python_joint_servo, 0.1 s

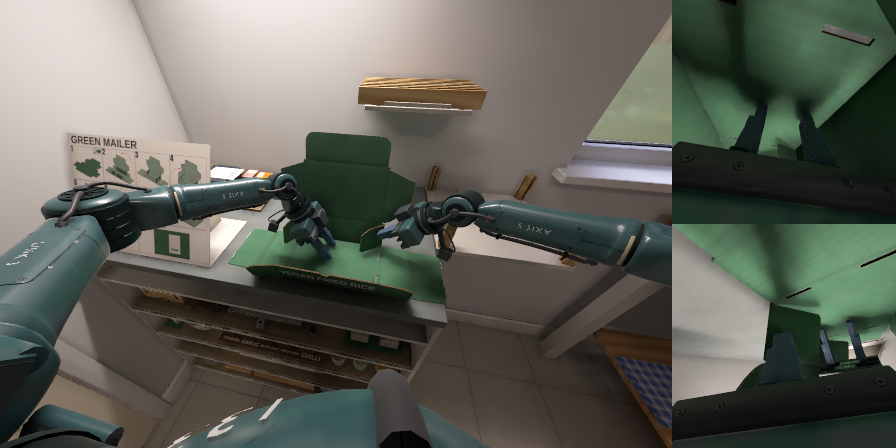R joints 86 32 -100 87 -82 33 -20, 569 -15 62, 31 63 -71, -92 38 -7, 0. L joints 79 40 -92 81 -72 61 -57, 530 122 18, 1 -51 -86, 100 0 1, 40. Torso joints 403. Base. Head 12 40. Camera 111 16 461, 75 16 -64, 20 -98 0
right.servo_j([1.502, 0.557, -1.753, 1.515, -1.431, 0.580, -0.354])
right.gripper.move(0.000)
left.servo_j([1.386, 0.691, -1.606, 1.413, -1.250, 1.060, -0.987])
left.gripper.move(0.040)
torso.move(0.403)
base.move(0.000, 0.000, 0.000)
head.move(0.203, 0.692)

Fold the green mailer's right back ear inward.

right.servo_j([1.558, 0.468, -1.830, 1.506, -1.562, 0.594, -0.183])
left.servo_j([1.376, 0.686, -1.615, 1.411, -1.258, 1.055, -0.989])
